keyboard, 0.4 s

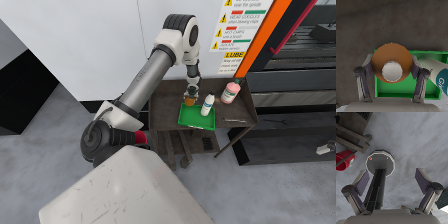R 541 399 85, 0 100 0, 68 0 -74, 96. L 162 634 590, 7 94 34, 98 0 -21, 72. Camera 747, 0 81 59, 100 0 0

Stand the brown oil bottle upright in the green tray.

L> d18 f5 s84 x8
